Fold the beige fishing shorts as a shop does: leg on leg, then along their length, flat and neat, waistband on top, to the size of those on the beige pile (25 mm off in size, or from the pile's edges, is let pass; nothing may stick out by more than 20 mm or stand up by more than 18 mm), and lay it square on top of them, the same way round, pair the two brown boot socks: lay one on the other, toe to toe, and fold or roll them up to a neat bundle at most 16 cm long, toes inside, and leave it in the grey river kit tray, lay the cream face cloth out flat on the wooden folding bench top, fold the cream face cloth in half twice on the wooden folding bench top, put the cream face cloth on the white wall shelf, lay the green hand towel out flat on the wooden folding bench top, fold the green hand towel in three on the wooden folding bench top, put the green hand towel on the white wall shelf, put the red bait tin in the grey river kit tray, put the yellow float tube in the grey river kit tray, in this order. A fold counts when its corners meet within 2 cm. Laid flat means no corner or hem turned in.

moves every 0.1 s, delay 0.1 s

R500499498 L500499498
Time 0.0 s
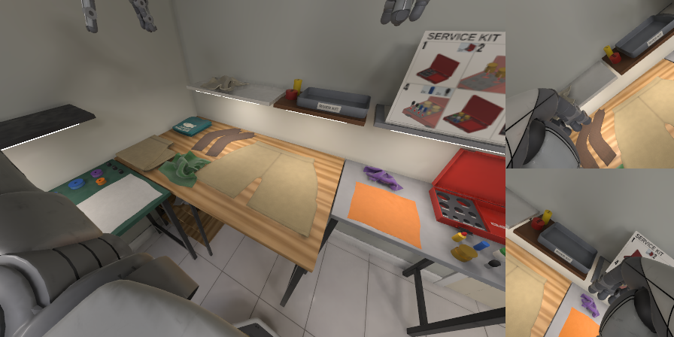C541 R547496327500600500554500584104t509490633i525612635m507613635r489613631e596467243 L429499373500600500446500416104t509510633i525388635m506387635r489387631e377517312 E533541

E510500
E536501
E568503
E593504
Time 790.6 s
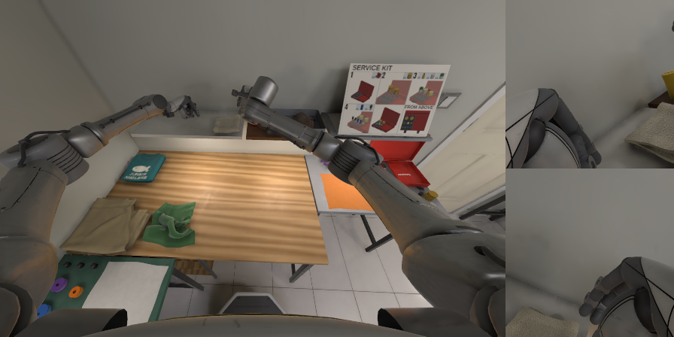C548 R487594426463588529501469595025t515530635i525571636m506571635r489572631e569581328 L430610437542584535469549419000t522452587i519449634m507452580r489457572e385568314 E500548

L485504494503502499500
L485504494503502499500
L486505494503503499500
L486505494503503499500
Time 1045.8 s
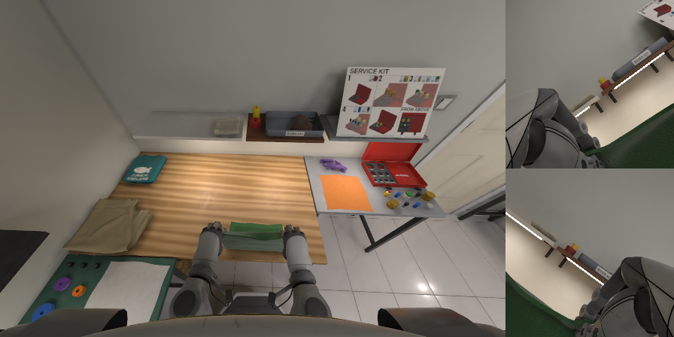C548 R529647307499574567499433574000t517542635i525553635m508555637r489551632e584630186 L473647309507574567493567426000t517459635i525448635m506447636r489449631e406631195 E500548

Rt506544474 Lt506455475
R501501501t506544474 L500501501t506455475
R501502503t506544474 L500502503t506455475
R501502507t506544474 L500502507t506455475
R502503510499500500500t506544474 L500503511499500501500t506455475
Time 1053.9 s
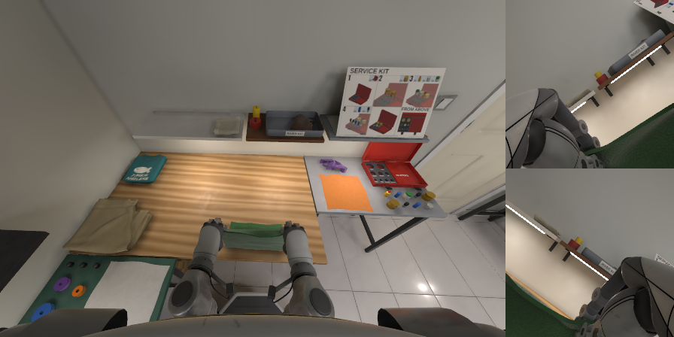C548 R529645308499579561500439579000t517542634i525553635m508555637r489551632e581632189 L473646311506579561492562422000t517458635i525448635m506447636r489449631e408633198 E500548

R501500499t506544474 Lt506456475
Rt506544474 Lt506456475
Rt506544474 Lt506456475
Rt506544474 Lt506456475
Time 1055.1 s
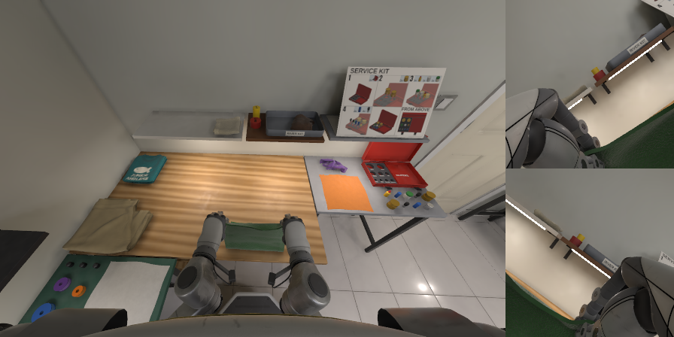C548 R530648316499580560499440580000t517542634i525553635m508555637r489551632e581636195 L474649319506580559492560420000t517458635i525448635m506447636r489449631e409637206 E500548

R502510512499500500500t506544474 L501510512499500501500t506456475
R502511512499500500500t506544474 L501511512498500500500t506456475
R502512512498500500500t506544474e502505514 L500512512t506456475
R501512512t506544474e502504514 L500512512498500500500t506456475
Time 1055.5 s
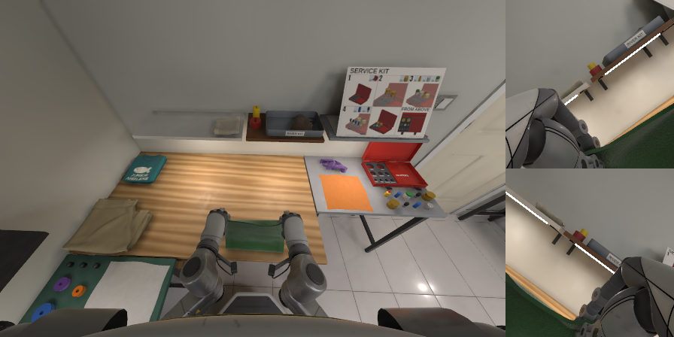C548 R530652322499581558499442581000t517542634i525553635m508555637r489551632e580638201 L474653324506581558492558419000t517458635i525448635m506447636r489449631e410638211 E500548

R501512511498501499500t506544474e500504512 L500512511t506456475
R502512511t506544474 L500512511499500501500t506456475
R502512510498500500500t506544474 L501512511498500501500t506456475
R502512510t506544474 L501512511t506456475
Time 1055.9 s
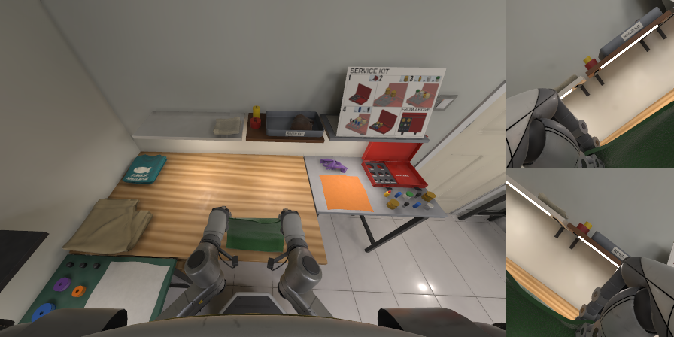C548 R530658326500583556499444583000t517542634i525553635m508555637r489551632e580640206 L474658329505583556492556418000t517458635i525448635m506447636r489449631e411640215 E500548

R502512510499500500500t506544474 L500512510498500500500t506456475
R501513509498500500500t506544474 L500512510t506456475e500502511
R501512509t506544474 L500513510499500500500t506456475e500502512
R501513510498500500500t506544474 L500513509498500500500t506456475
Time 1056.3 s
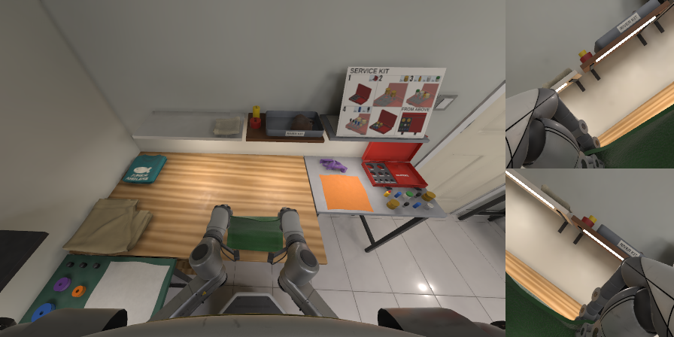C548 R530663330499584554499446584000t517542634i525553635m508555637r489551632e580641210 L475663334506584554492555417000t517458635i525448635m506447636r489449631e412641220 E500548

R502513510t506544474 L500512509t506456475
R502512510499501499500t506544474 L500512510499500501500t506456475
R502512509499501499500t506544474 L501512510499500501500t506456475
R501513509498500500500t506544474 L500513509t506456475
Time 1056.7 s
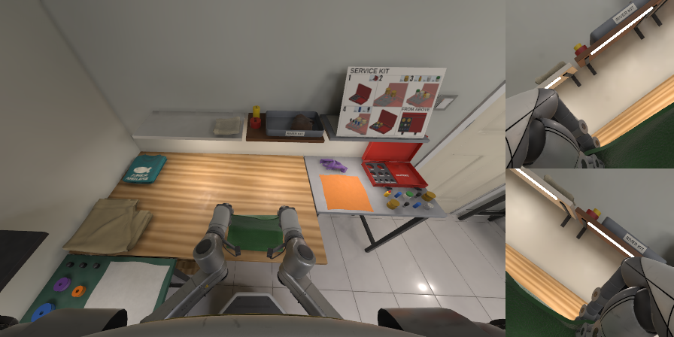C548 R531668335500585553500447585000t517542634i525553635m508555637r489551632e579642213 L475669338505585552491553415000t517458635i525448635m506447636r489449631e413642223 E500548

R501513509t506544474 L500513509499500500500t506456475
R502513509499500500500t506544474e502502511 L500513509498500500500t506456475
R502513509t506544474 L501513510t506456475
R502513509499500500500t506544474 L501513509t506456475
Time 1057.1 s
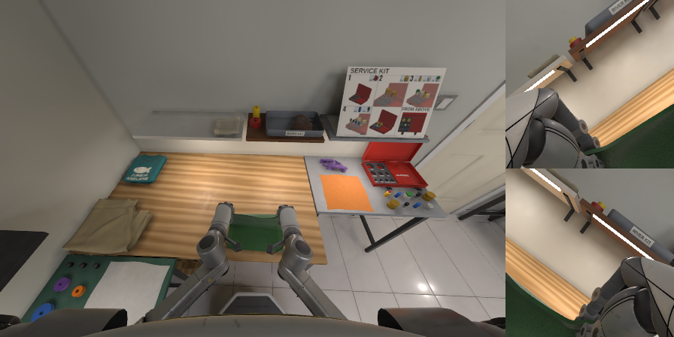C548 R531674339499586551499449586000t517542634i525553635m508555637r489551632e579643217 L475675342505586551492551414000t517458635i525448635m506447636r489449631e415643227 E500548

R502510507t506544474 L500510507499500500500t506456475
R501507505499500500500t506544474 L499507505t506456475
R500504502t506544474 L499504502t506456475
Rt506544474 Lt506456475
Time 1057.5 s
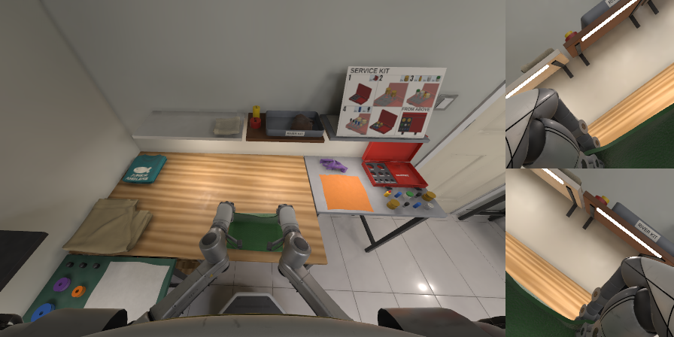C548 R531678342499586550499450586000t517542634i525553635m508555637r489551632e578643220 L475679345505587550492550414000t517458635i525448635m506447636r489449631e417643230 E500548

R501500499t506544474 Lt506456475
Rt506544474 Lt506456475
Rt506544474 Lt506456475
R500498498t506544474 L499499498t506456475
R500497496t506544474 L499497496t506456475e496499500
R500496493t506544474 L499496493t506456475e495498497
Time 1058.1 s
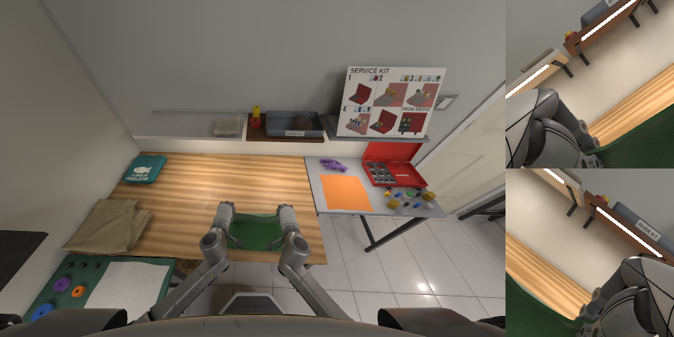C548 R531678342499587550499450587000t517542634i525553635m508555637r489551632e578643220 L475678345505587550492550414000t517458635i525448635m506447636r489449631e417643230 E500548

R500497490t506544474 L499497490t506456475e497498494
R500500488t506544474 L499500488t506456475e499499490
R500503488501500499500t506544474 L499503488501500500500t506456475e499499489
R500504489502500500500t506544474 L499504489502500500500t506456475
